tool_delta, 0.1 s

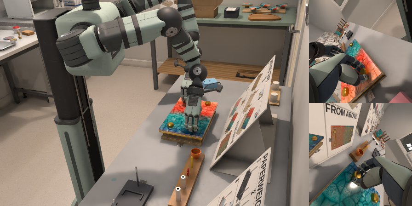R 108 633 914, -1 100 -1, -34 -1 -94, 16, tips 13 26 104, 18 55 105, 3 54 105, -10 49 102. L 94 634 1136, -1 100 -1, 35 1 94, 16, tips 12 -26 104, 17 -55 105, 2 -54 105, -11 -49 102. Base. Camera 700, -3 49 87, 100 7 0

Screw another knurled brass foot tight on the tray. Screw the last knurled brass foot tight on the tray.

R501499500501500554485t503518494i499488496m500493497r500500500 L500500500500501555485t501481493i499513496m501507497r500500500 B500500500
